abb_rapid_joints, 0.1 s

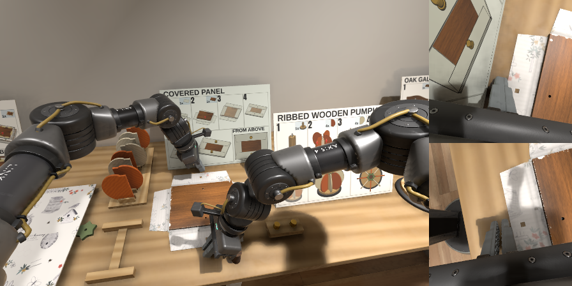R joints 95 5 -112 114 -43 -2 -90, 368 66 19, -14 41 -90, 96 28 -3, 6. L joints 88 22 -100 67 -59 11 -116, 662 142 18, 13 -35 -93, -96 -28 -3, 0. Torso joints 656. Base. Camera 135 13 564, 78 12 -62, 15 -99 0
T_ROB_R: MoveAbsJ [95.2,5.0,-111.8,113.6,-42.6,-2.3,-90.1], vmax, fine, tool0;
T_ROB_R: g_MoveTo 6.4;
T_ROB_L: MoveAbsJ [88.3,21.9,-100.1,67.4,-59.1,11.3,-115.8], vmax, fine, tool0;
T_ROB_L: g_MoveTo 0.0;
Set_torso [655.7];
Set_base [0.0,0.0,0.0];

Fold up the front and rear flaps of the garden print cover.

T_ROB_R: MoveAbsJ [94.8,4.8,-112.0,112.6,-42.5,-2.0,-90.8], vmax, fine, tool0;
T_ROB_R: g_MoveTo 8.2;
T_ROB_L: MoveAbsJ [87.9,22.2,-99.9,68.4,-58.8,10.6,-115.4], vmax, fine, tool0;
Set_base [0.1,0.0,0.0];
